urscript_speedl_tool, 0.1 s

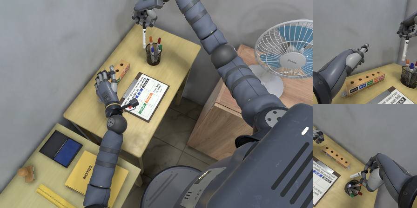R -28 615 658, 0 99 -10, -94 3 34, 2, tips 19 34 107, 18 57 109, 6 44 65, -9 40 58, -21 40 53. L -146 727 462, 15 55 82, 68 54 -49, 0, tips 65 -96 79, 23 -69 99, 5 -72 104, -13 -66 100, -30 -59 85. Base. Camera 869, 3 90 44, 100 -4 0

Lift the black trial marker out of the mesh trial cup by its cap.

speedl(in_tool([0.079, -0.018, 0.015, -0.23, 0.61, 0.27]), a=5) # right
rq_move(255) # right
set_thumb([0.000, 0.000, 0.000]) # right
set_index([0.000, 0.000, 0.000]) # right
set_middle([0.000, 0.000, 0.000]) # right
set_ring([-0.004, 0.008, -0.010]) # right
set_little([0.000, 0.000, 0.000]) # right
speedl(in_tool([0.000, 0.000, 0.000, 0.00, 0.00, 0.00]), a=5) # left
rq_move(255) # left
set_thumb([0.000, 0.000, 0.000]) # left
set_index([0.000, 0.000, 0.000]) # left
set_middle([0.000, 0.000, 0.000]) # left
set_ring([0.000, 0.000, 0.000]) # left
set_little([0.000, 0.000, 0.000]) # left
set_base([0.000, 0.000, 0.00])
